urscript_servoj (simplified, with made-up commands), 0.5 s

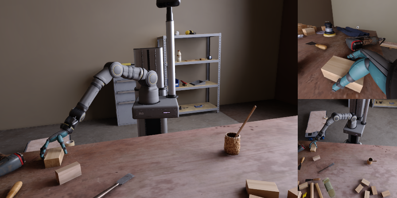R joints 45 64 1 72 -50 -14 97, 568 -405 34, 65 20 -73, 29 -96 0, 81, tips 13 -10 103, 18 90 104, 3 90 105. Torso joints 520. Camera 1392 94 477, -97 -7 -24, -6 100 -6
servoj([0.7929, 1.1222, 0.0151, 1.2570, -0.8790, -0.2525, 1.7010])
rq_move(0)
set_thumb([0.013, -0.010, 0.103])
set_index([0.018, 0.090, 0.104])
set_middle([0.003, 0.090, 0.105])
set_torso([0.520])

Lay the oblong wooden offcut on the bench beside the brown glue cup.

servoj([0.7856, 1.1281, 0.0044, 1.2533, -0.8738, -0.2573, 1.7047])
set_thumb([0.013, -0.010, 0.104])
set_index([0.018, 0.088, 0.105])
set_middle([0.003, 0.088, 0.105])
